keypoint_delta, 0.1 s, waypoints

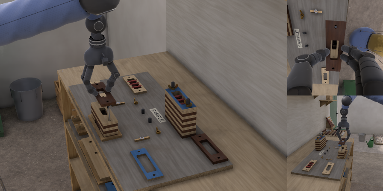R -186 831 1637, 0 100 1, -94 0 -35, 33, tips 0 -28 177, 15 28 178, -15 28 179. Base. Camera 1025, -1 47 88, 100 3 0

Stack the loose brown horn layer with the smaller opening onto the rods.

R505504499480501497508499507t500529488i500479493m500477492 B500500500
